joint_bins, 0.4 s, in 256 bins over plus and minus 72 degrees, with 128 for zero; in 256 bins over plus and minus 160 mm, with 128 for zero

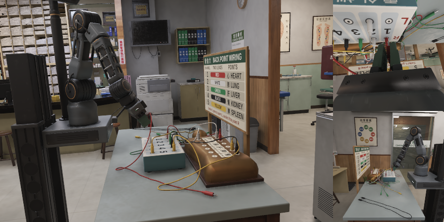R joints 42 12 144 80 27 -131, 356 -155 156, 51 14 -85, -26 97 0, 11. Torso joints 546. Base. Camera 323 -1284 390, 11 98 -16, 99 -12 -6

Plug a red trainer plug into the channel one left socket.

127 139 124 125 129 117 0 128 128 128 128
